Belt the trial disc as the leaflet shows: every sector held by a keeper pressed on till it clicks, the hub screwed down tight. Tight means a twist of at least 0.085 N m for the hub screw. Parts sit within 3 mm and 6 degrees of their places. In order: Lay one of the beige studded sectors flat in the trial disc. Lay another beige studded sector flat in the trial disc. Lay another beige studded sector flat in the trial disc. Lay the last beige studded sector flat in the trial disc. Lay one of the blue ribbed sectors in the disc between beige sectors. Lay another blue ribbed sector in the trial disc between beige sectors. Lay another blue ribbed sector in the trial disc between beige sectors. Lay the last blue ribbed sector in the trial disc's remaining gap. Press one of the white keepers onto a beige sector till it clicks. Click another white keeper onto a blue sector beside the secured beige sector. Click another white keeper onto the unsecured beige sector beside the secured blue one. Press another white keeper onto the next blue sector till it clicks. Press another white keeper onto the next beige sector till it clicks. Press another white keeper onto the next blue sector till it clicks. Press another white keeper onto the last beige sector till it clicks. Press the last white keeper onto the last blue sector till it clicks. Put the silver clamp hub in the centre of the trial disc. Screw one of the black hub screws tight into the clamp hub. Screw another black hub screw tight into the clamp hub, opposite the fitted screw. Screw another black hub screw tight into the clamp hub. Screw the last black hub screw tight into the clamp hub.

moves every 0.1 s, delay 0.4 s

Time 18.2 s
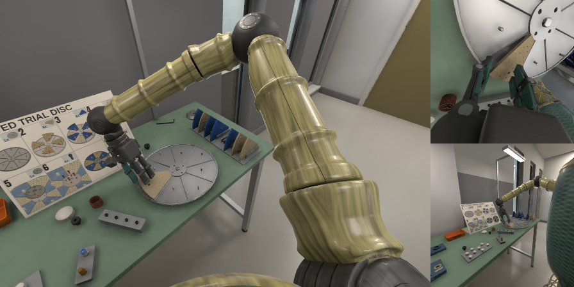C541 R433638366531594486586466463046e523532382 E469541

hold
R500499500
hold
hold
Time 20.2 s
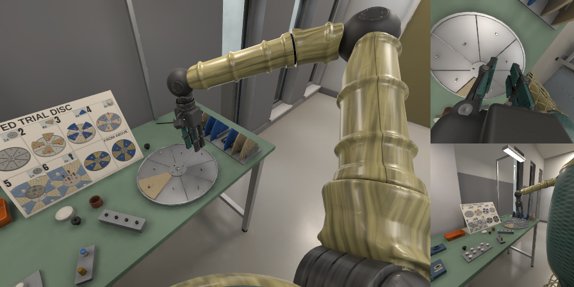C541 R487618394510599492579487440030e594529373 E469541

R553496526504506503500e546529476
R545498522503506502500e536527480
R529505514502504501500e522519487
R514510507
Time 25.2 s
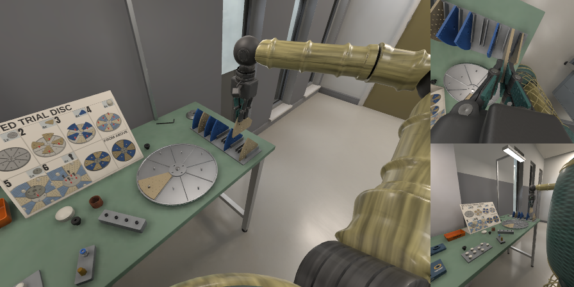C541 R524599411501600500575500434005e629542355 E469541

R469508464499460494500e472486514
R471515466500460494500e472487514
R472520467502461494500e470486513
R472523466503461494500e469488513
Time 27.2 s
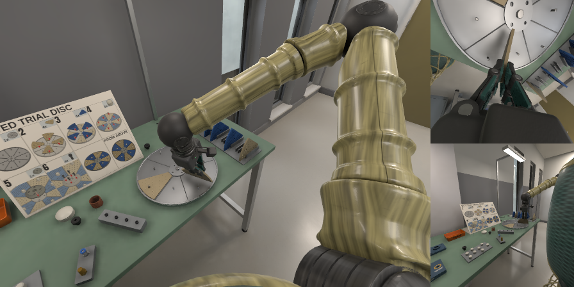C541 R484626363513594531538466586005e583525375 E469541

R500506501
Re501505502
hold
hold
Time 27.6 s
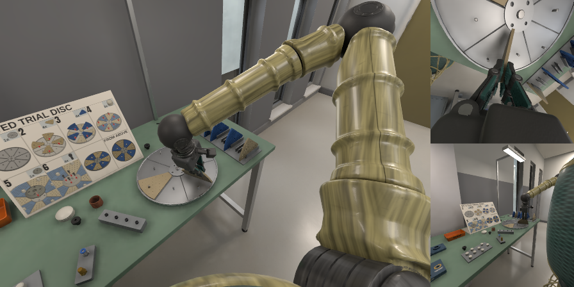C541 R484628364513594531538466586005e582526376 E469541

hold
R500501500500500500540
hold
hold
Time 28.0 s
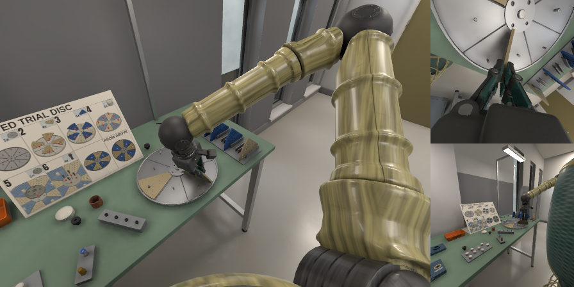C541 R484628364513594531538466586005e583527376 E469541

hold
hold
hold
R499499498
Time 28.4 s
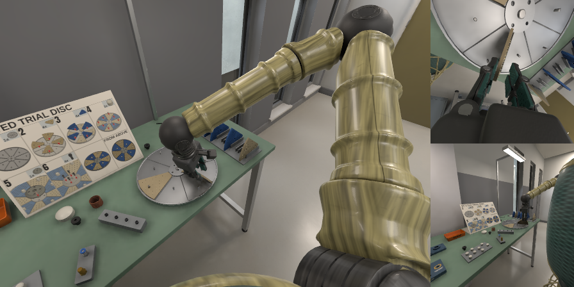C541 R484629364513594531538466586046e583527376 E469541

R497497494501500500500
R496497490
R495497489
R495500491
R496503492
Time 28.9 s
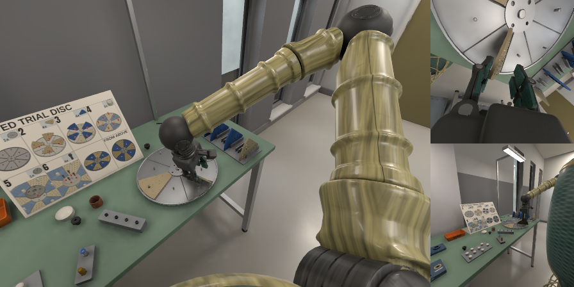C541 R484628364513594531538466586046e582526376 E469541

R498506494
R499507497
R499507499
R499507498
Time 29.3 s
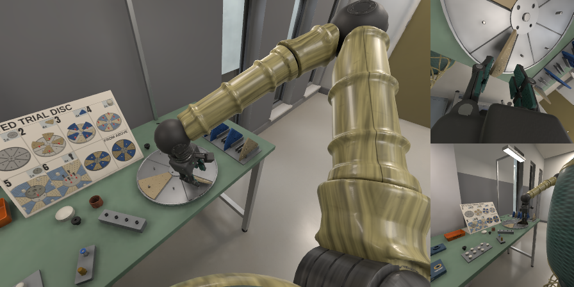C541 R482628360513594532538466586046e578525377 E469541

R498508496
R497509493e491506505
R496511492
R496514492
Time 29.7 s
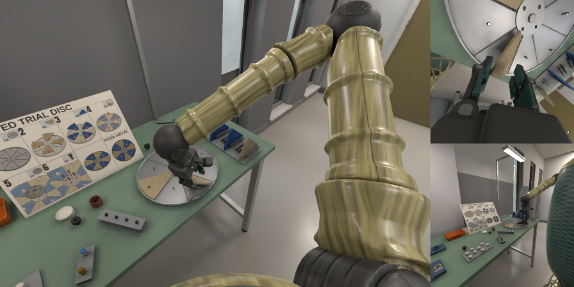C541 R481631358513594532538466586046e575525378 E469541

R496513492
R497511493
R498508494
R497505493
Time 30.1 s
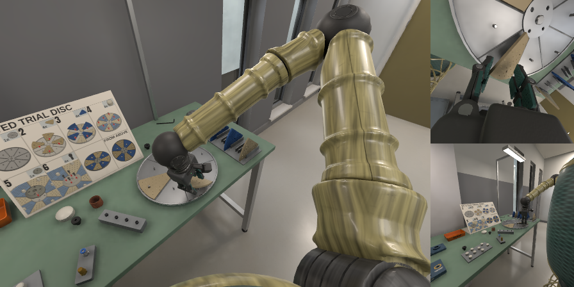C541 R480637355513594532538466586046e570528380 E469541

R497502494
hold
R500500499
hold
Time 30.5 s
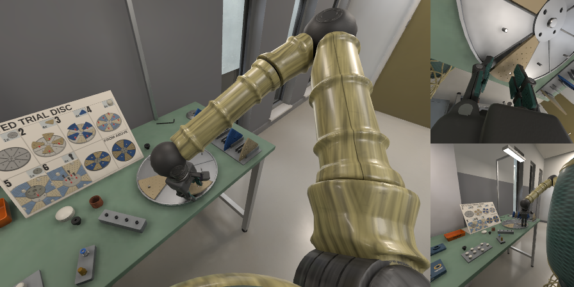C541 R479640353513594532538466586046e565529381 E469541

hold
R499491500500499500484e505498498
R500483504499498500500e513495495
R501480519498494500500e527496493
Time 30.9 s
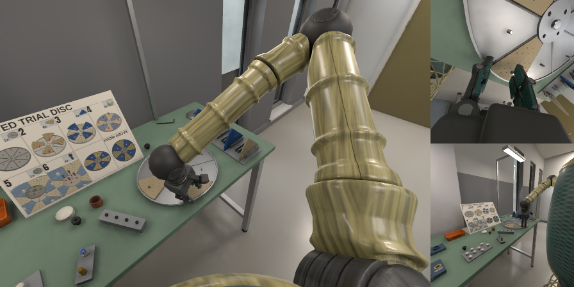C541 R478641352513594532538466586046e565529381 E469541

R502481536497488500500e540501491
R504482550495483500500e549507489
R505481558494481500500e549510488
R505480561494480500500e543511489
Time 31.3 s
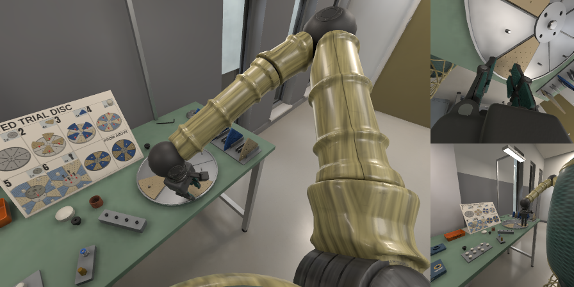C541 R478636353512594531536467587030e571527380 E469541

R504480561494479500500e534513492
R504480562494479500500
R504481562495479500500
R504481562495479500500e509509499
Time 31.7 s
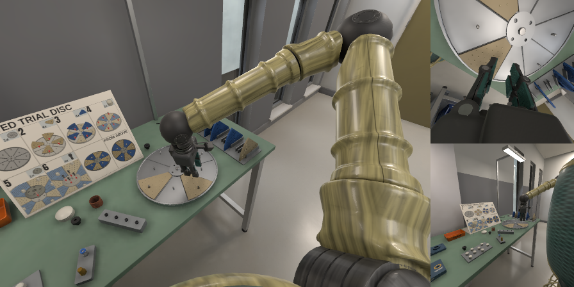C541 R480627375505597526513474596030e591531375 E469541

R504482561495479500500e503510502
R505487563495479499500e494507505
R505491563495479498500e486504508
R505494564495479497500e478506512
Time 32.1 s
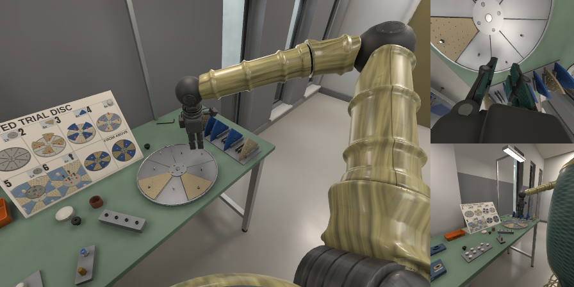C541 R482619402499599517483483597030e598535373 E469541

R504495562496479497500e474506513
R504497555497482497500e471505513
R503500546498485497500e474506511
R501505529499490498500e482506508
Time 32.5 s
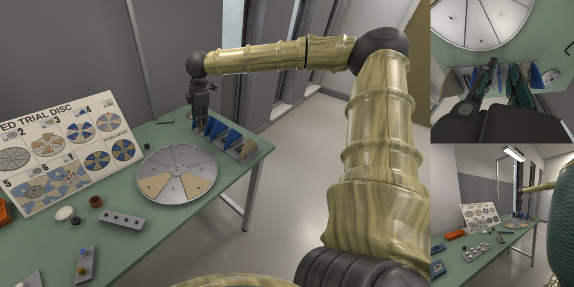C541 R484614429497600507453493588030e593538377 E469541

R500511513500495499500
R500509503
hold
hold
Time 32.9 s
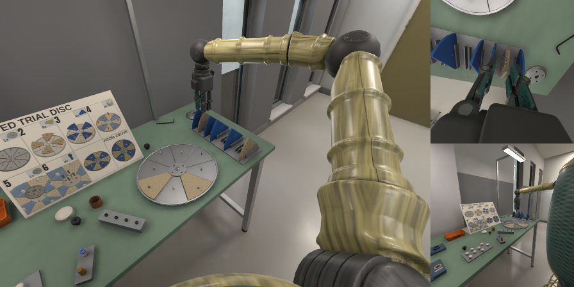C541 R487614452499600500432500573030e583541381 E469541

R499499499
hold
R499499499
hold
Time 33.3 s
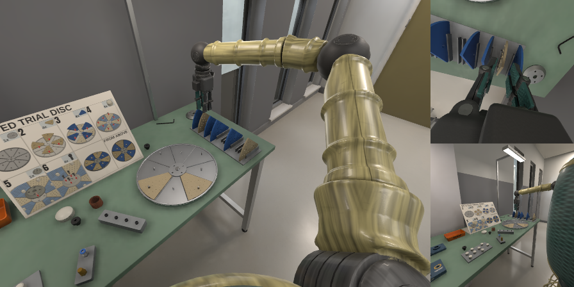C541 R487616454500600500431500572030e582542382 E469541

hold
R499499499
hold
hold
R499506499
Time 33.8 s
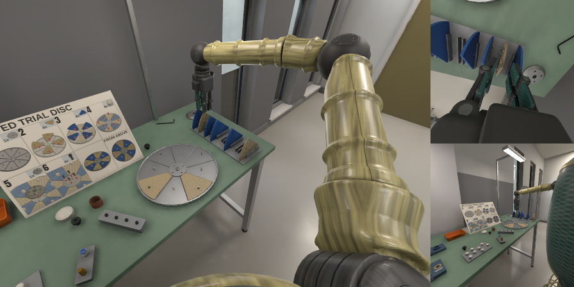C541 R486616453500600500431500572030e582542382 E469541

R499513499
R499522499
R500525499
R500522499
R500515499e501509502
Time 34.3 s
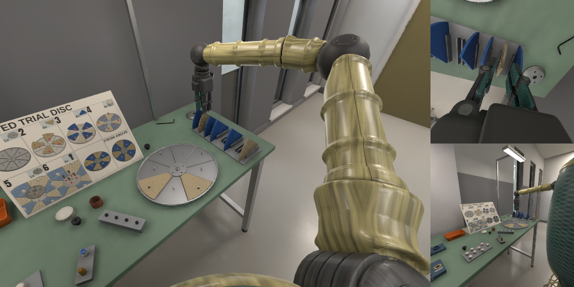C541 R486619453500600500431500572030e581543382 E469541

R499507499
R500503499
hold
hold
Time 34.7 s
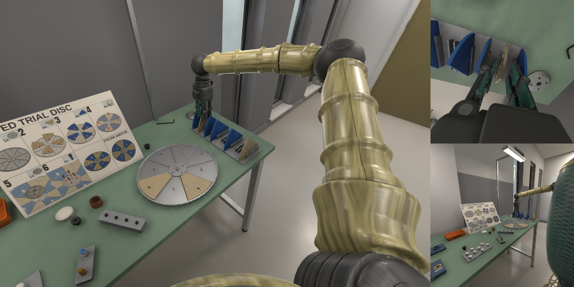C541 R486628453500600500431500572030e581546383 E469541

R500499499500500500470
hold
hold
R499499500
R499498500
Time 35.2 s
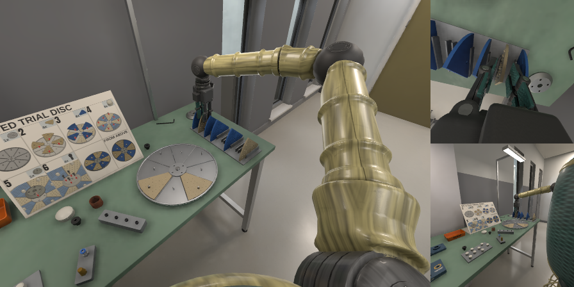C541 R486629453500600500431500572030e581546383 E469541

R499491499
R499481499
R500469499
R500460500e502488496
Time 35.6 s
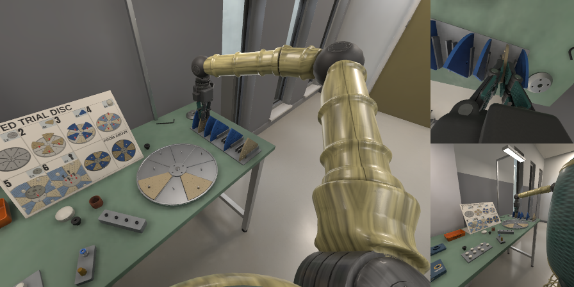C541 R486629453500600500431500572005e581546383 E469541

R499455500
R498455499
R495457495499502499500
R490462489498506499500e493485497
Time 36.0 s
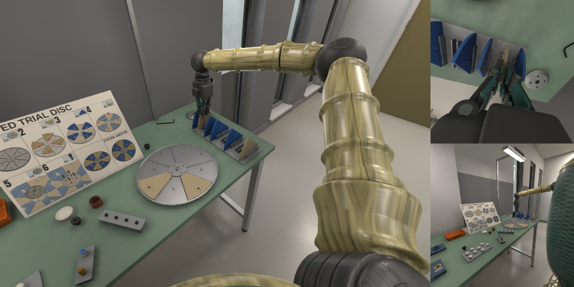C541 R486617453500600501431499572005e582542382 E469541

R479477477496514498500e487487499
R469492466494522496500e479488501
R461501458493526495500e474488502
R457505454492528496500e474491503
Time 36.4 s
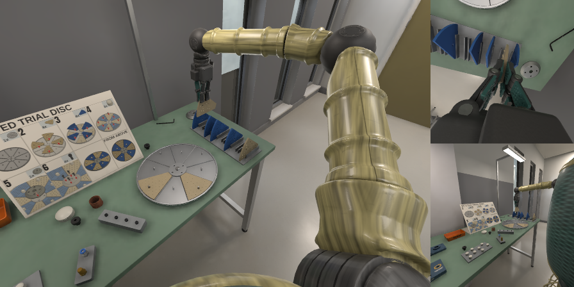C541 R484599451500600499434501575005e580535380 E469541

R458512453491530498500e477496504
R461521456491530500500e482502504
R461528457491530501500e484506505
R462529458491529501500e486507505
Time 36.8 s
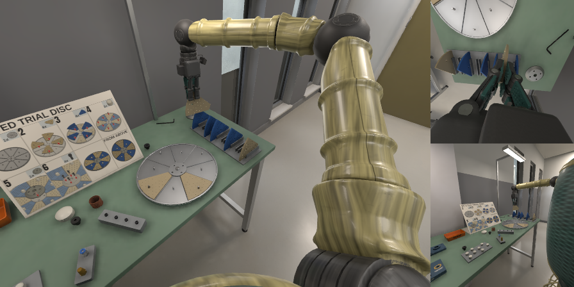C541 R472597437503600491460510591005e571530380 E469541

R463527459491528501500e487507505
R466525463492526501500e488507504
R474527471493520501500
R483528481495514501500
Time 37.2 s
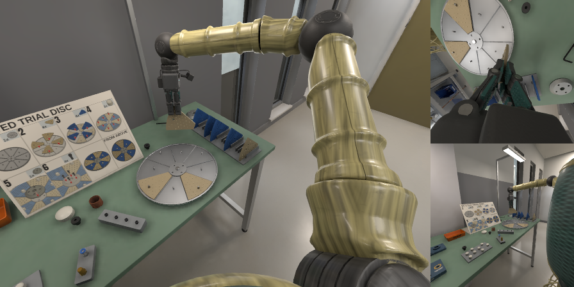C541 R454607418497597478503522597005e563531382 E469541

R491525491
R497519496499503501500
R499510499
R500503499
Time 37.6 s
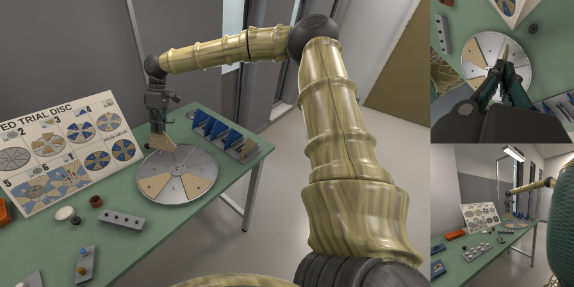C541 R441619404488594469536533587005e558533384 E469541

hold
hold
R499503499
R499507498499499500500
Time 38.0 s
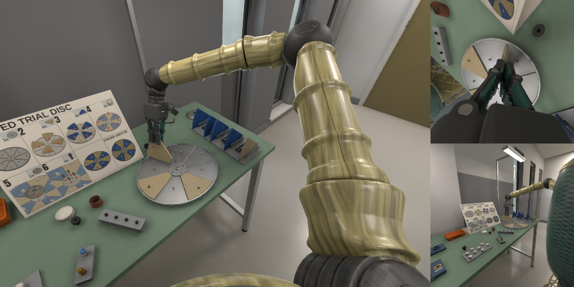C541 R440625403486594469538534586005e558535385 E469541

R499508498
R499507499
R500504499
hold
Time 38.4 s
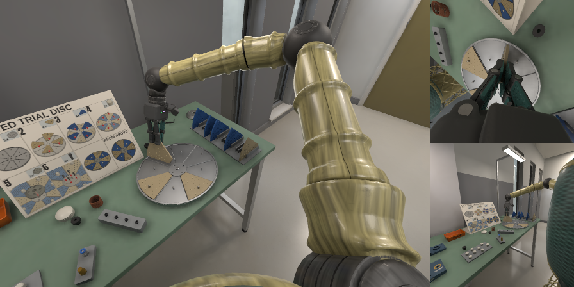C541 R440626402486594469537534586005e557536385 E469541

hold
R500500499500500500500
Re502503501
hold
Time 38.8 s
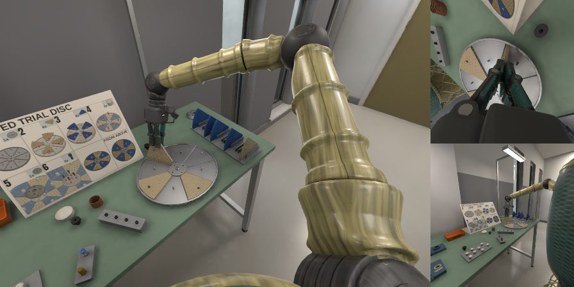C541 R440628402486594468537535586005e557537385 E469541

hold
R499500500500500500540
hold
hold
hold
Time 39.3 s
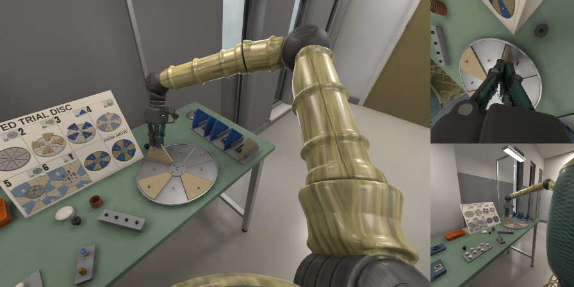C541 R440628402486594468537535586005e557538385 E469541

hold
hold
R501499501
R503497505
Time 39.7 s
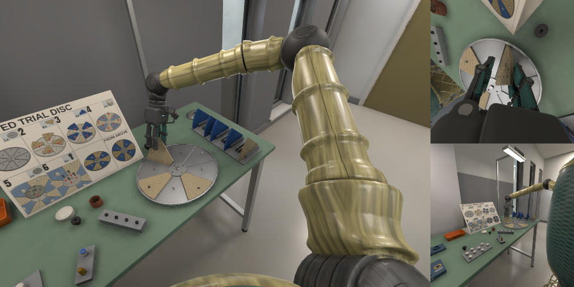C541 R440628402486594468537535586046e557538385 E469541

R504496509
R504497510
R504500509
R504504507
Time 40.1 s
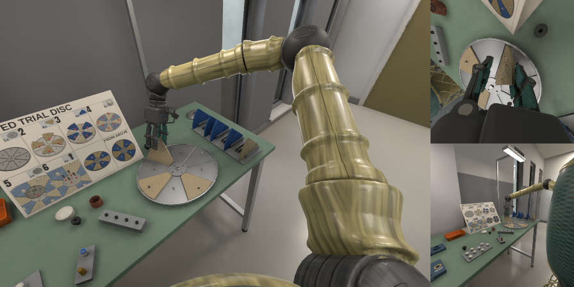C541 R441628403486594468537535586046e558538385 E469541

R502506505
R501506502
R500507501
R501507501
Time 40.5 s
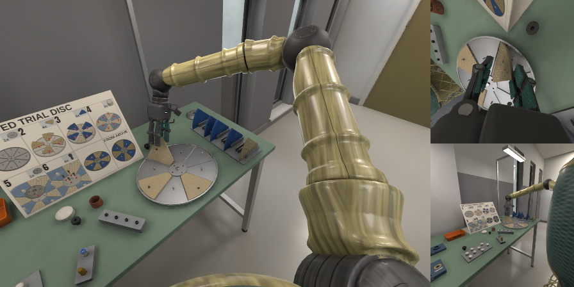C541 R443628407486594468537535586046e558538386 E469541

R501508503
R502510506e501510503
R503512507e502511503
R504514508
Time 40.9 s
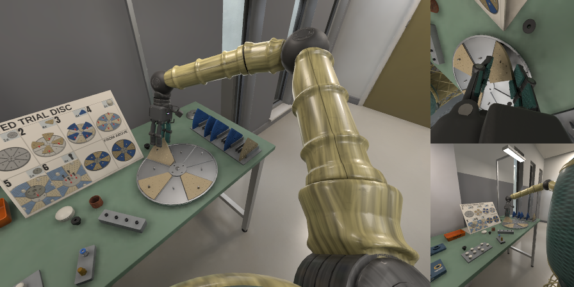C541 R443631408486594468537535586046e558539386 E469541

R503513507
R503511505
R503508505
R503505507
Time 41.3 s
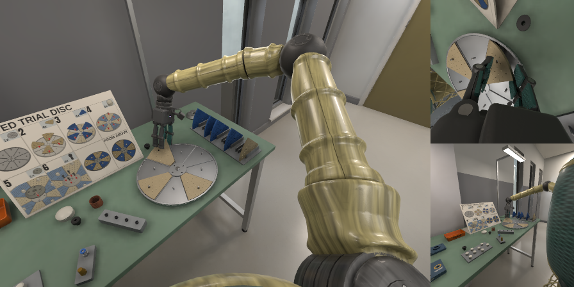C541 R444636411486594468537535586046e558543387 E469541

R502502506
hold
hold
hold
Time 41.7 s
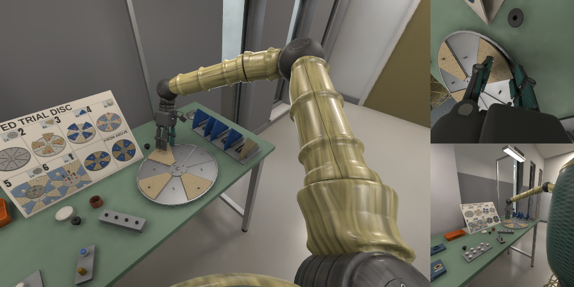C541 R446640414486594468537535586046e558545388 E469541

R501491500500500500484
R504482499500499500500
R518477497502493500500
R534477495505486500500e529489493
R548476494506481500500e542488489
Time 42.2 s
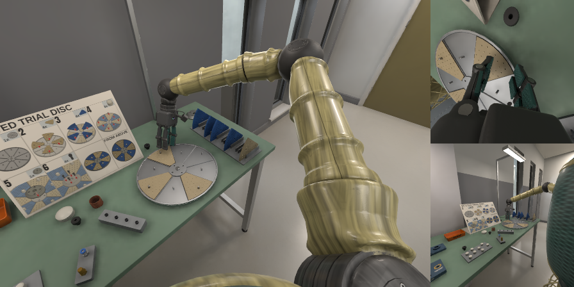C541 R446640415486594468537535586046e558545387 E469541

R557474493507478499500e548488486
R560473492507476499500e551489483
R560472492507475499500e552493481
R560474492507475499500e553497479
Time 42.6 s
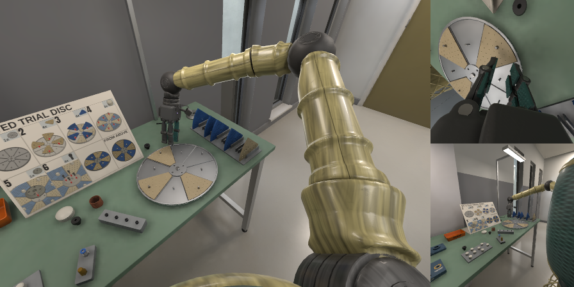C541 R456631413490595471525531592030e570540384 E469541

R562478492507475499500e557503476
R564485492507475500500e561511473
R564492491506475501500e562521471
R564495491506476502500
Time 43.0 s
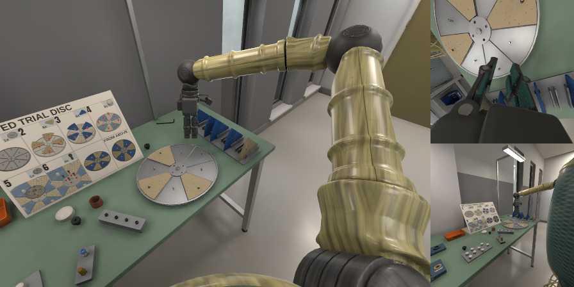C541 R481619411499598480491520598030e594536376 E469541

R563497492506476503500
R556497493506479502500
R546500493504483501500
R528506495502489500500
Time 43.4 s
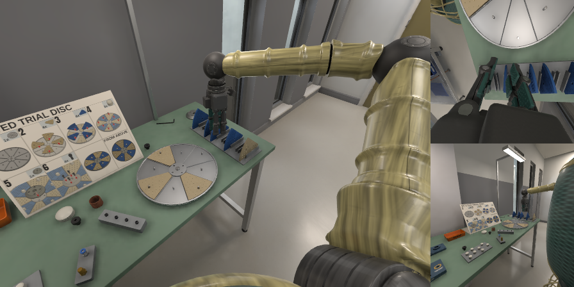C541 R512614407502600493453507588030e621545363 E469541

R513512498501494500500
R504509500
hold
hold
